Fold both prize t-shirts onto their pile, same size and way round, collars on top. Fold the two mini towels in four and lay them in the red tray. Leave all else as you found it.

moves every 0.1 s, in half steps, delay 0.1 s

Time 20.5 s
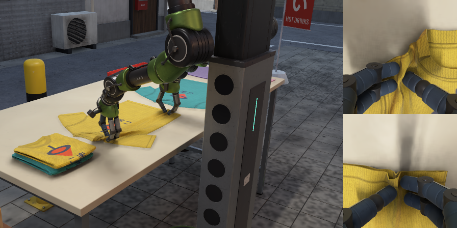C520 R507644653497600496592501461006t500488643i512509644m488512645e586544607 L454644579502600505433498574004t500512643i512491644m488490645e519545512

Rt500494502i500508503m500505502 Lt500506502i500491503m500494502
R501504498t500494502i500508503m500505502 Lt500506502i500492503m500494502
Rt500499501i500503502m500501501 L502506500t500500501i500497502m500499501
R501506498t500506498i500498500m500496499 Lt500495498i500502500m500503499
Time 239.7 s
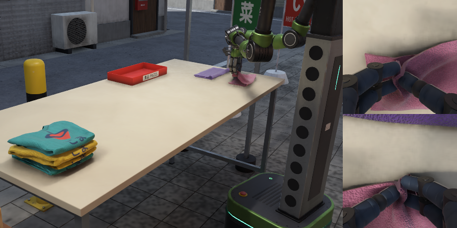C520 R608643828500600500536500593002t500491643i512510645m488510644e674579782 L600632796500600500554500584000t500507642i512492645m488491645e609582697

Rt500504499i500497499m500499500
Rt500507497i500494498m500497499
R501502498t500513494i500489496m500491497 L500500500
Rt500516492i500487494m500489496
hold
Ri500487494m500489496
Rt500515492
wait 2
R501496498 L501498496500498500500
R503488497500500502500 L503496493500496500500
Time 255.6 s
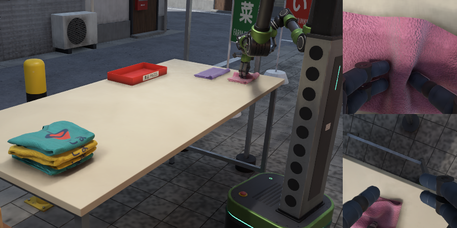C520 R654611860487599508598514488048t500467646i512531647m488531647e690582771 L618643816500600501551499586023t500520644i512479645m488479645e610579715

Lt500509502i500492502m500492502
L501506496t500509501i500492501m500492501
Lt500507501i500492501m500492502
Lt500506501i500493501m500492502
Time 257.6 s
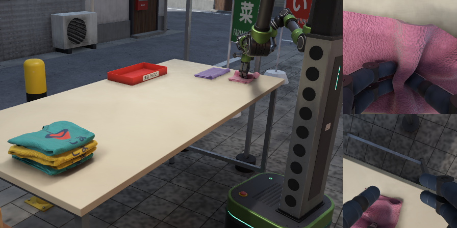C520 R654611860487599508598514488048t500467646i512531647m488531647e690582771 L618643816500600501551499586013t500516644i512486645m488486645e610579715

Lt500506502i500492502m500492502
L499506494t500500501i500499501m500499501
Lt500493498i500505499m500505499
Lt500487495i500511497m500510497
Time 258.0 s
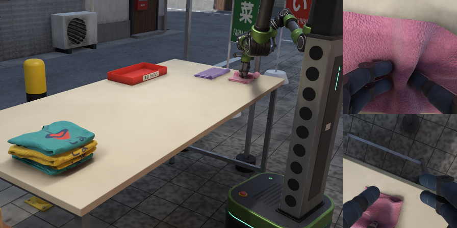C520 R654611860487599508598514488048t500467646i512531647m488531647e690582771 L619642817500600501551499586019t500519645i512483646m488483646e610579715

Lt500484493i500512496m500512496
Lt500485493i500512496m500512496
Lt500487494i500511496m500511496
L501504496t500488495m500510497
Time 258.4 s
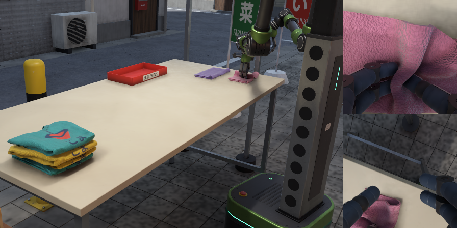C520 R654611860487599508598514488048t500467646i512531647m488531647e690582771 L618643816500600501551499586003t500510642i512490644m488490644e610579715

Li500509497
L501506496t500489496m500509497
Lt500490496i500508497m500508497
Lt500487494i500511496m500511496
Lt500486494
Li500512496m500512496
hold
Lt500486493i500512495
Lt500485493m500513495
Li500512495
L501506496
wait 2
L501492498
L501484496
L501474496
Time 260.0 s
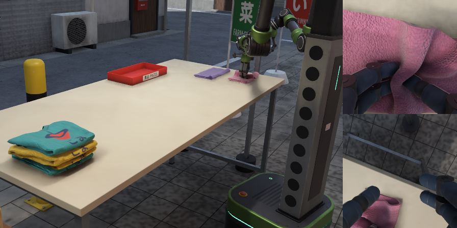C520 R654611860487599508598514488048t500467646i512531647m488531647e690582771 L618643816500600501551499586002t500510642i512491644m488491645e610579715

L501466496i500512495
L500458498
L500452498
L500448498
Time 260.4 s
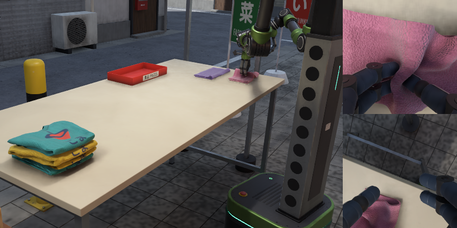C520 R654611860487599508598514488048t500467646i512531647m488531647e690582771 L619638816500600501551500586002t500510643i512491645m488491645e610579714

L500444498
L500442498498502500500
L500440498
L500438498
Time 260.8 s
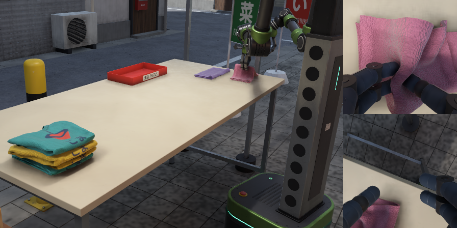C520 R654611860487599508598514488048t500467646i512531647m488531647e690582771 L618629816500600501551500586002t500510643i512491645m488491645e610579714

L499440496
L501440496
L501442496
L501444498
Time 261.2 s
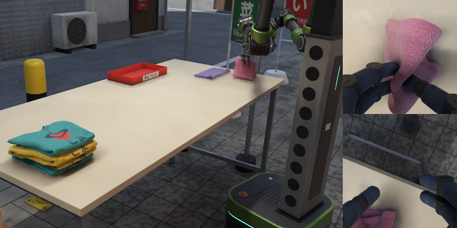C520 R654611860487599508598514488048t500467646i512531647m488531647e690582771 L618618816500600500551500586002t500510643i512491645m488491645e610578716

L500448498500500498500
L500452498
L499456496
L500462498
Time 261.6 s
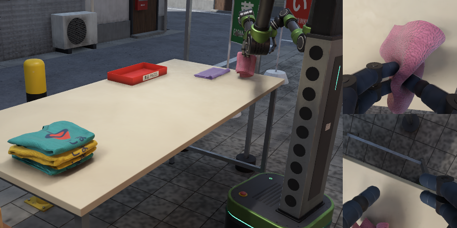C520 R654611860487599508598514488048t500467646i512531647m488531647e690582771 L618610816500600500551500586002t500510643i512491645m488491645e610578718

L499468496
L500478498
hold
hold
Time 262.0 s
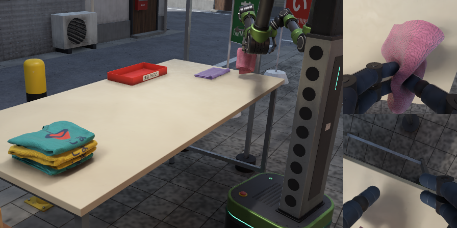C520 R654611860487599508598514488048t500467646i512531647m488531647e690582771 L618604816501600500551500586002t500510643i512491645m488491645e610577719

hold
hold
hold
hold
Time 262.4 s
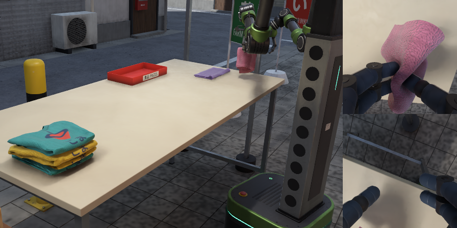C520 R654611860487599508598514488048t500467646i512531647m488531647e690582771 L618604816501600500551500586002t500510643i512491645m488491645e610577720

hold
hold
hold
hold
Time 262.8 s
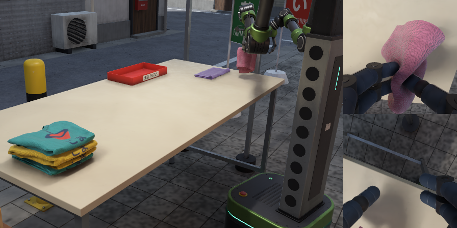C520 R654611860487599508598514488048t500467646i512531647m488531647e690582771 L618604816501600500551500586002t500510643i512491645m488491645e610577720

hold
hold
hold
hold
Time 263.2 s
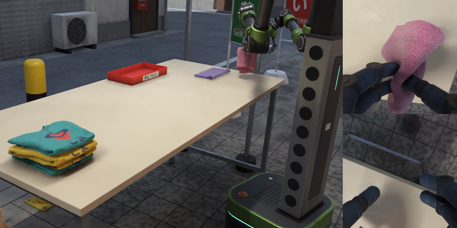C520 R654611860487599508598514488048t500467646i512531647m488531647e690582771 L618604816501600500551500586002t500510643i512491645m488491645e610577720

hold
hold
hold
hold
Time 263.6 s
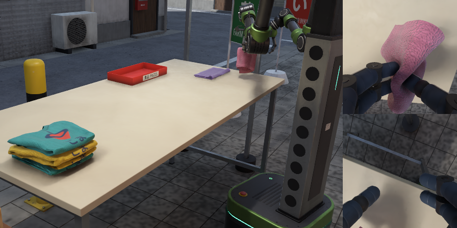C520 R654611860487599508598514488048t500467646i512531647m488531647e690582771 L618604816501600500551500586002t500510643i512491645m488491645e610577719

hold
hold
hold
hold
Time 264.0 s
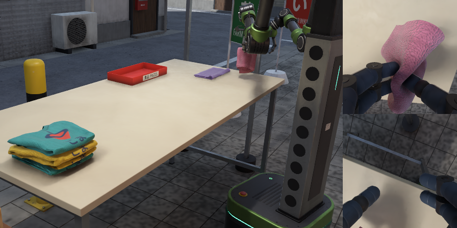C520 R654611860487599508598514488048t500467646i512531647m488531647e690582771 L618604816501600500551500586002t500510643i512491645m488491645e610577719

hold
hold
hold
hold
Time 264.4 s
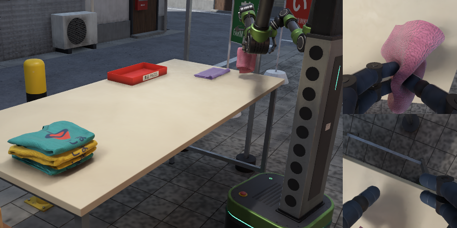C520 R654611860487599508598514488048t500467646i512531647m488531647e690582771 L618604816501600500551500586002t500510643i512491645m488491645e610577719

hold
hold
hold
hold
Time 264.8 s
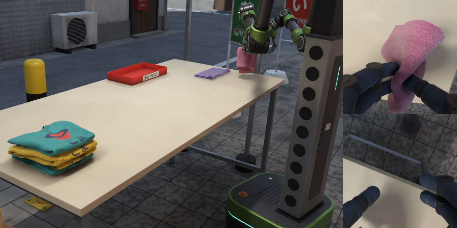C520 R654611860487599508598514488048t500467646i512531647m488531647e690582771 L618604816501600500551500586002t500510643i512491645m488491645e610577719

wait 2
L499496496
L488490501
L474484504
L461476507500498502500
L450474508
L439476510
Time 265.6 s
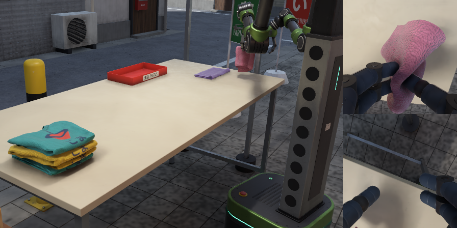C520 R654611860487599508598514488048t500467646i512531647m488531647e690582771 L615602817500600500551500586002t500510643i512491645m488491645e609577721

L427482511
L416488510
L408492509
L402490511
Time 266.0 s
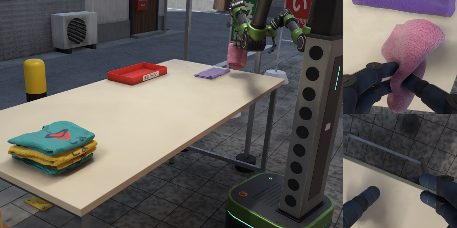C520 R654611860487599508598514488048t500467646i512531647m488531647e690582771 L604599819500600500551500586002t500510643i512491645m488491645e606575724

L398490512
L394490513
L390490514
L390492514
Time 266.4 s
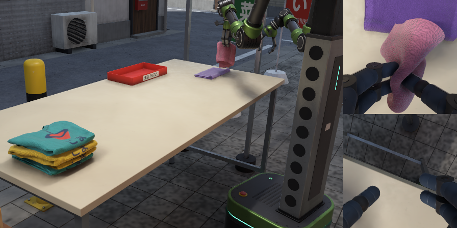C520 R654611860487599508598514488048t500467646i512531647m488531647e690582771 L584598822500600499551500586002t500510643i512491645m488491645e597572730

L389496516
L391498517
L393498519
L397498518
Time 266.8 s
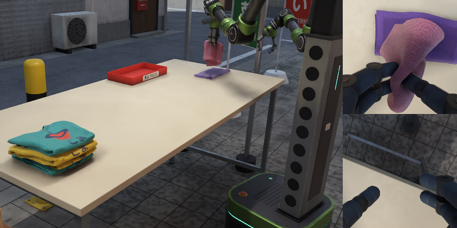C520 R654611860487599508598514488048t500467646i512531647m488531647e690582771 L566597825500600499551501586002t500510643i512491645m488491645e589567735

L403498517
L409498515
L415496514
L423496512502500501500
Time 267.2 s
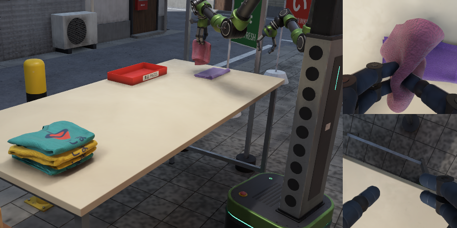C520 R654611860487599508598514488048t500467646i512531647m488531647e690582771 L551597828500600499551501586002t500510643i512491645m488491645e582562739

L432496510
L442498507
L454498507
L470498503
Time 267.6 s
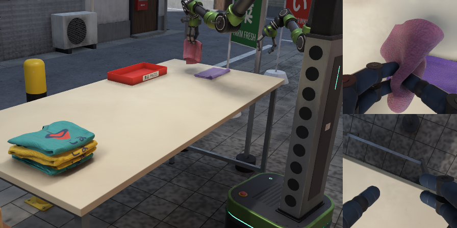C520 R654611860487599508598514488048t500467646i512531647m488531647e690582771 L538597830500600500551500586002t500510643i512491645m488491645e574555743

L486498501
hold
hold
hold
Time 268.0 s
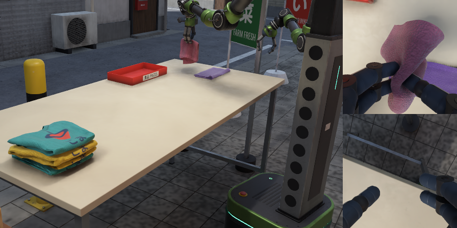C520 R654611860487599508598514488048t500467646i512531647m488531647e690582771 L535597831500600500551500586002t500510643i512491645m488491645e573554744

hold
hold
hold
hold
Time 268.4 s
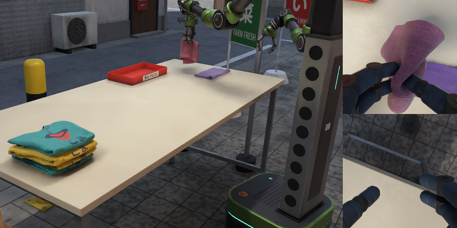C520 R654611860487599508598514488048t500467646i512531647m488531647e690582771 L535597831499600500551500586002t500510643i512491645m488491645e573554744

hold
B501500500
B507502499
B518505498
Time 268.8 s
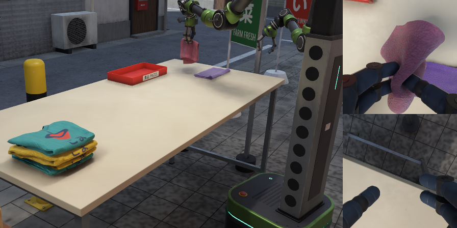C520 R654611860487599508598514488048t500467646i512531647m488531647e689582771 L535597831499600500551500586002t500510643i512491645m488491645e573554745

B530509497
B540511496
B547513495
B551514494
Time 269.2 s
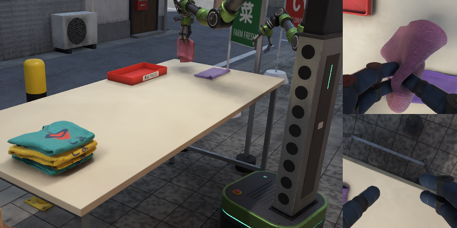C520 R646611865487599508598514487048t500467646i512531647m488531647e681582777 L527596837499600500551500586002t500510643i512491645m488491645e564554751

B552515494
L505494495500502500500 B550514495
B546513495
B539511496
